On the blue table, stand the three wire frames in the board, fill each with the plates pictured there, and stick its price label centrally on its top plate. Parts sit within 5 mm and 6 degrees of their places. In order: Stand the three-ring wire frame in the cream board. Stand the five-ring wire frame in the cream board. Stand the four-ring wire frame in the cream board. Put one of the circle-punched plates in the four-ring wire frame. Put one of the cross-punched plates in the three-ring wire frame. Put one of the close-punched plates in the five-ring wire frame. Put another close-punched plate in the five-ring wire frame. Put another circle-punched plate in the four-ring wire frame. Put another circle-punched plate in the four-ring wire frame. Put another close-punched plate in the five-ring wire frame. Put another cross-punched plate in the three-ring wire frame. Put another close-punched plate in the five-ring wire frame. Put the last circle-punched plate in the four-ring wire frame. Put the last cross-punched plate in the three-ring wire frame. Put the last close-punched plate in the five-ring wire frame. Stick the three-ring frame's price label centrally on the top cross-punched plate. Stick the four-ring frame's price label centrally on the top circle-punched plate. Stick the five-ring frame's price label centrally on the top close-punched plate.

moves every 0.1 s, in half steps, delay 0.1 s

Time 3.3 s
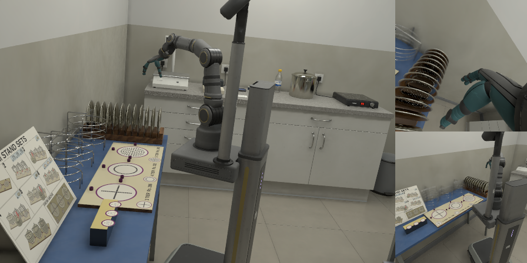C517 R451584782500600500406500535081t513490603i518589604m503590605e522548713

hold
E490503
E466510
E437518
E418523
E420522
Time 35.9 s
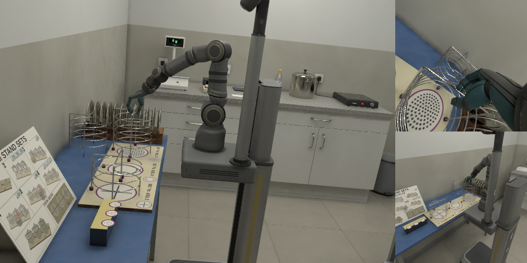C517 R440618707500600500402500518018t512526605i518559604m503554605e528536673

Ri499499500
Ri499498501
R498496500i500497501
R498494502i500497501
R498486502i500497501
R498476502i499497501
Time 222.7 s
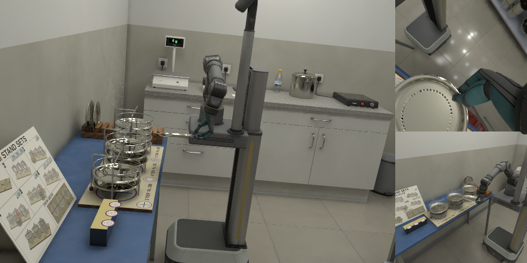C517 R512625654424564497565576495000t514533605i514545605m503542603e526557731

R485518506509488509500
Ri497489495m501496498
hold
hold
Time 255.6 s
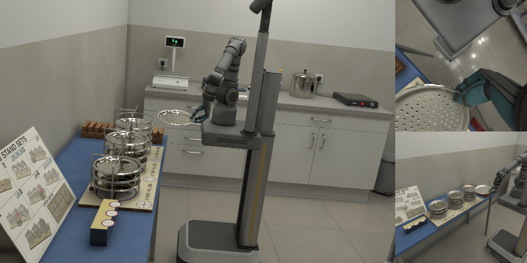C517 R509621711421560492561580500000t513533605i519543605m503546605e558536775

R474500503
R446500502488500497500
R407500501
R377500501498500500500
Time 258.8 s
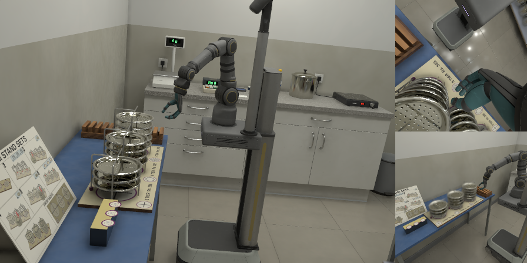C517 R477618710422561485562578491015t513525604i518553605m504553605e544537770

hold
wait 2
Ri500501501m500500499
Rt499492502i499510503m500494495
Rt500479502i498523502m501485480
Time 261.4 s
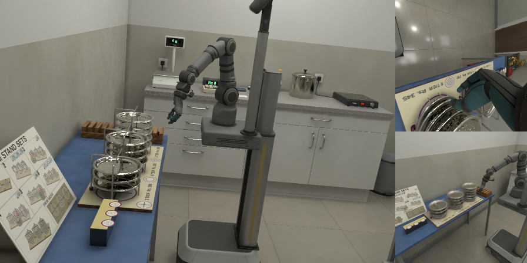C517 R481625706449582526521541411010t513523604i513554605m505537562e542537769

R500522486460594469500t500506499i501495499m500500499
R500522486460594467500t499498501i499504501m500500501
R501524488460594465500
R499526488461592462500
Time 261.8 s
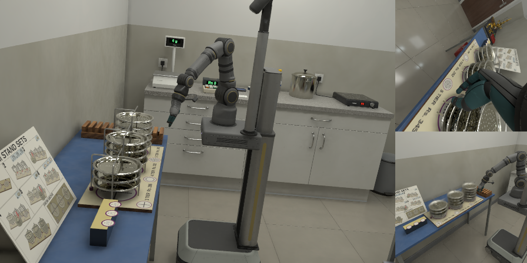C517 R483629704479595525477520405005t513527604i513551605m505537562e540538768

R499526488461592462500
R499526488461592462500t500499500
R497528488461594462500
R497528488463594460500
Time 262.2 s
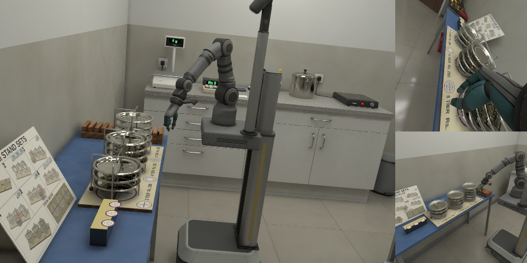C517 R484634701508599507435511425008t513525605i513554605m505537562e538538766

R495528491463592460500
R495528491463592460500
R495528493463590462500
R493528493465590462500
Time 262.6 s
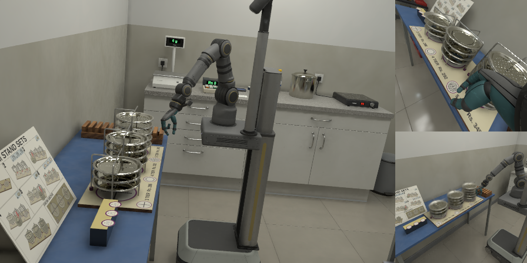C517 R484638698526594477409517463008t513524605i513554605m505537562e536539764

R491526495465588464500
R492526497466588466500
R490526499466586468500
R488526499466586468500
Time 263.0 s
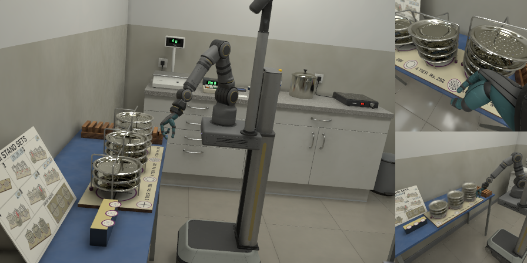C517 R483642696525581446406533505009t513524605i513554605m505537562e535540760

R486526502466586470500
R484524502466584472500
R484522502467584474500
R482520504467582476500
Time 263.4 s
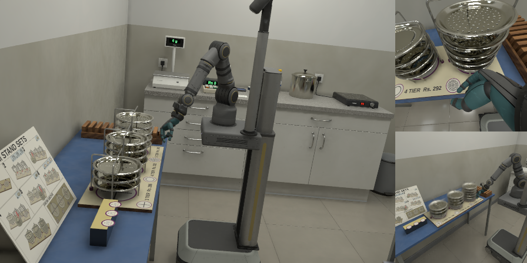C517 R480646695507565424424552538009t513524605i513554605m505537562e534542757

R483520506467582478500
R483518506467580480500
R485518506467578480500
R485516506468576482500
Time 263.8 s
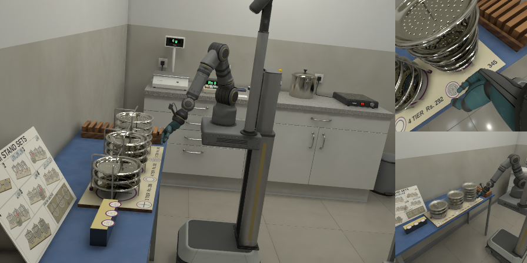C517 R476648695478551417454569555009t513524605i513554605m505537562e533544753

R485514508466574484500
R485512508466572486500
R487510508466568488500
R489510507468564488500
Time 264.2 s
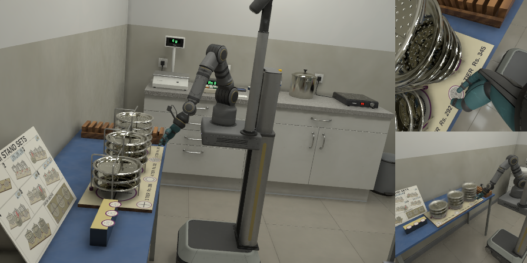C517 R473650696448539424484583554009t513524605i513554605m505537562e531546751

R491508507471558489500
R493508507473550491500
R493506507475542495500
R495504505479532496500
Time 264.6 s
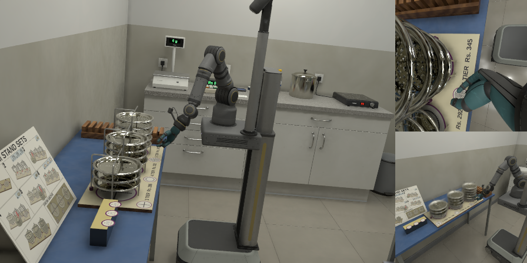C517 R471652697428531438504591541009t513524605i513554605m505537562e529547749

R497502504486520498500
R498500502492510499500
hold
hold
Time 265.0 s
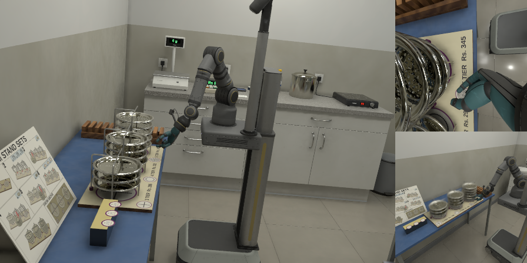C517 R470652698422528444510594533009t513524605i513554605m505537562e527548748

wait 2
B499504500
B499510500
B497519500
B496527500
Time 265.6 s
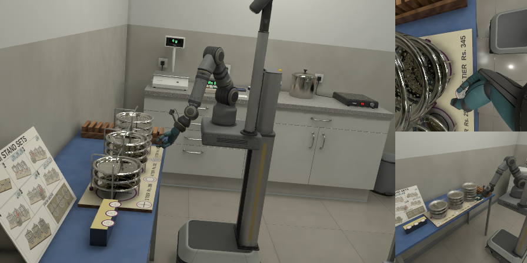C517 R470652697421527444510594533009t513524605i513554605m505537562e528548747

B495536499
B495543499
B494550500
B492555500
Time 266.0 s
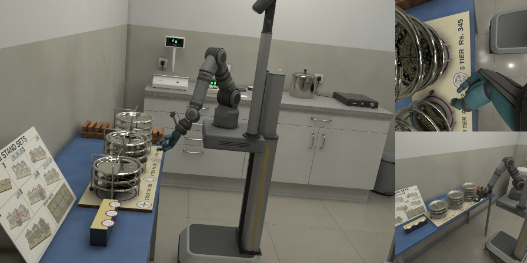C517 R472652684421527445510594533009t513524605i513554605m505537562e529548734

R500500500 B491561499
B491566499
B491571499
B490574499
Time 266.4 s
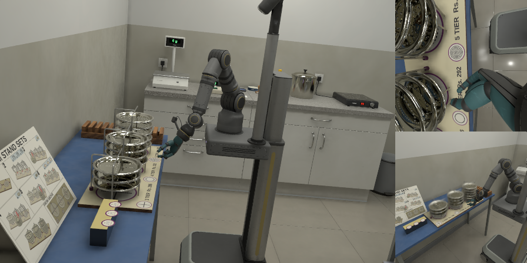C517 R475652660421527445510594533009t513524605i513554605m505537562e532548710

B489576499
B489577500
B489578500
B490578499
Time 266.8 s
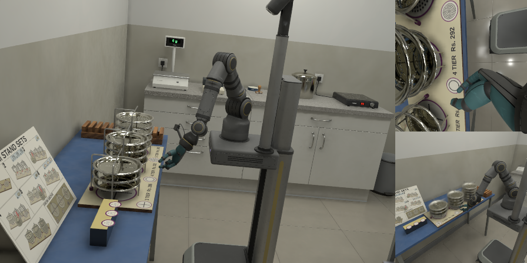C517 R479652630421527445510594533009t513524605i513554605m505537562e537548680

B490577499
B490574499
B490571499
B491567499
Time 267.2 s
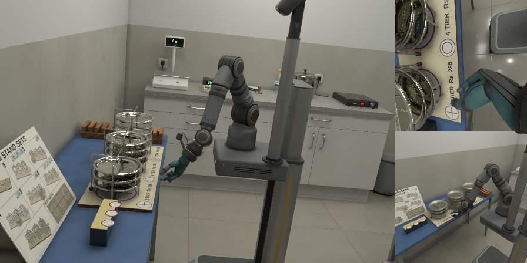C517 R483652600421527445510594533009t513524605i513554605m505537562e540548650

B491562500
B492556500
B493550499
B494544499
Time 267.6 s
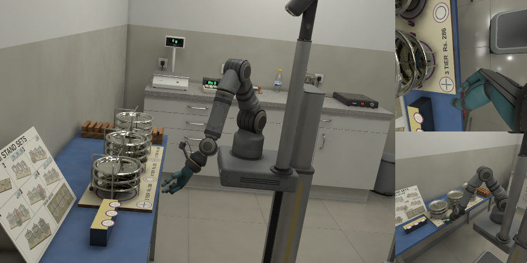C517 R487652575421527445510594533009t513524605i513554605m505537562e544548625

B495537500
B496529500
B498520500
B499512500
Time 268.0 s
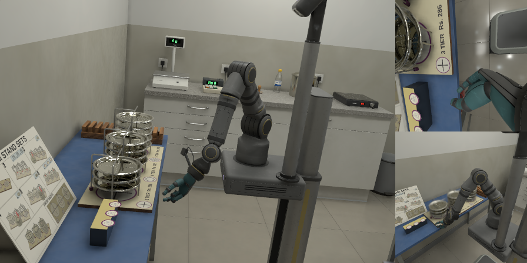C517 R488652559421527445510594533009t513524605i513554605m505537562e546548610

hold
hold
hold
R474502499
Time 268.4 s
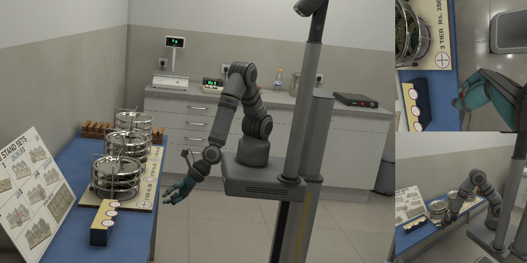C517 R489652557421527445510594533009t513524605i513554605m505537562e546548607

R447506497
R411510495
R388514494
R374514492
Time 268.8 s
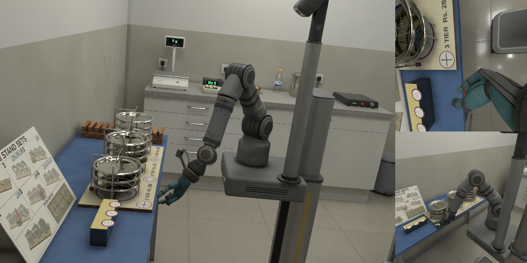C517 R482653556421527445510594533009t513524605i513554605m505537562e543550606

R372514492500498500500
R390512494
R415508497e482538470
R449504498
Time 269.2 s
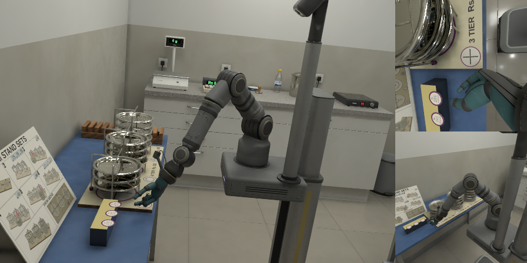C517 R463656555421528445510594533009t513524605i513554605m505537562e536558602

hold
R492498499
hold
hold
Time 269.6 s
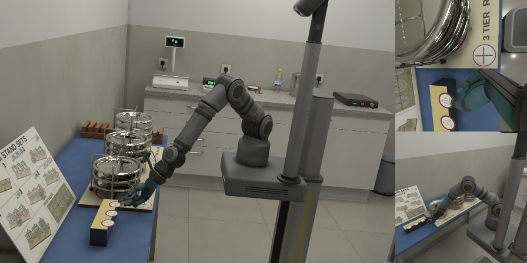C517 R456656554421528445510594533009t513524605i513554605m505537562e535561599

hold
R490500499
R479502497e488512502
R475504495498500500500e480514505
